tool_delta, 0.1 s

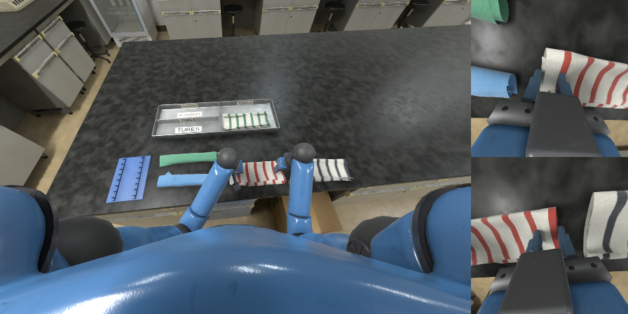R 219 693 330, -10 98 18, 99 8 10, 34. L -11 693 313, 6 98 20, 99 -8 7, 34. Base. Head 0 60. Camera 1489, 0 87 50, 100 0 0

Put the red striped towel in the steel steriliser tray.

R500497502502500500495 L500502501498500501495 B500500500
